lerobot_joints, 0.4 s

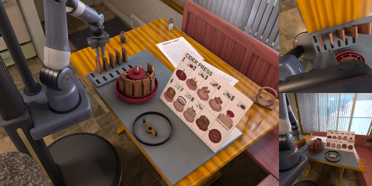R joints -36 25 109 0 46 -61, 340 206 934, 0 0 -100, 99 14 0, 22. Torso joints 513. Base. Camera -15 -916 1862, 32 60 -73, 88 -48 0
{"j1.pos": -36.5, "j2.pos": 24.7, "j3.pos": 109.0, "j4.pos": -0.5, "j5.pos": 46.1, "j6.pos": -61.4, "grip.pos": 20, "t1.pos": 513.1, "forward.pos": 0.0, "left.pos": 0.0, "turn_left.pos": 0.0}

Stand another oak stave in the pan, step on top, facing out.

{"j1.pos": -41.2, "j2.pos": 28.7, "j3.pos": 107.8, "j4.pos": 0.3, "j5.pos": 43.2, "j6.pos": -57.4, "grip.pos": 20, "t1.pos": 513.1, "forward.pos": -0.2, "left.pos": 0.1, "turn_left.pos": 0.0}
